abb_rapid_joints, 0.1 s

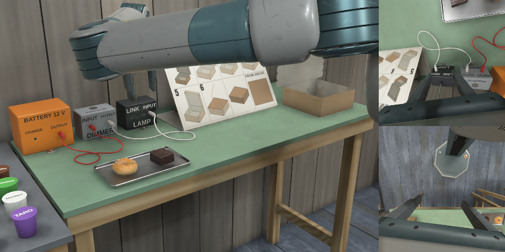R joints 107 31 -77 138 -65 93 -71, 360 -108 333, 0 0 -100, 0 100 0, 128. L joints 75 42 -73 78 73 -69 46, 802 295 144, 39 -18 -90, -14 96 -25, 65. Torso joints 727. Base. Camera -399 702 522, 84 -40 -36, -43 -90 -2
T_ROB_R: MoveAbsJ [106.7,31.4,-77.3,137.7,-64.6,93.4,-71.4], vmax, fine, tool0;
T_ROB_R: g_MoveTo 128.0;
T_ROB_L: MoveAbsJ [74.6,42.0,-72.6,78.4,72.6,-69.1,45.9], vmax, fine, tool0;
T_ROB_L: g_MoveTo 65.5;
Set_torso [727.5];
Set_base [0.0,0.0,0.0];

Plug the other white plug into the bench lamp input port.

T_ROB_R: MoveAbsJ [106.7,31.4,-77.4,137.6,-64.7,93.4,-71.4], vmax, fine, tool0;
T_ROB_L: MoveAbsJ [77.0,48.9,-73.4,91.5,66.6,-73.8,52.4], vmax, fine, tool0;
T_ROB_L: g_MoveTo 76.4;
Set_base [0.1,0.0,0.0];
